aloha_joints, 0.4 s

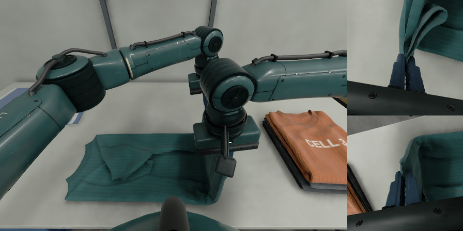R joints 99 31 -89 128 102 -101 97, 303 -116 1017, -1 -20 -98, -1 98 -20, 4. L joints 93 -6 -85 58 94 -86 63, 511 -118 1017, 2 -18 -98, 1 98 -18, 4. Torso joints 399. Base. Head 0 42. Camera 114 0 1334, 74 0 -67, 0 -100 0
[1.625, -0.097, -1.483, 1.013, 1.638, -1.495, 1.106, 0.04, 1.734, 0.549, -1.552, 2.242, 1.779, -1.769, 1.690, 0.04, 0.399, 0.000, 0.000, 0.000, 0.000, 0.731]

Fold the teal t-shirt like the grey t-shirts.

[1.625, -0.170, -1.478, 0.928, 1.630, -1.493, 1.093, 0.02, 1.736, 0.620, -1.553, 2.282, 1.768, -1.783, 1.659, 0.01, 0.399, 0.000, 0.019, 0.002, 0.000, 0.729]
